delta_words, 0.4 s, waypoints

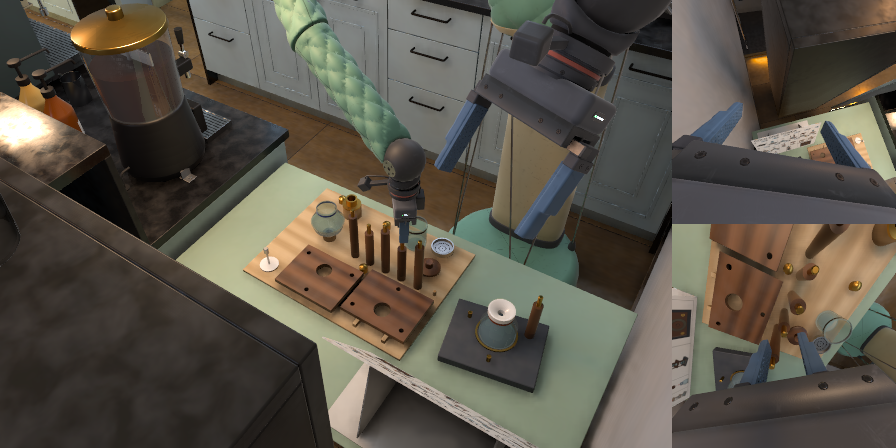R 88 981 920, 0 100 0, -1 0 100, 38. L 119 391 414, -49 81 -33, -49 6 87, 110. Camera 1164, -5 72 69, 100 7 0

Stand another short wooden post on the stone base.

R left 1 down 73 away 1 L right 0
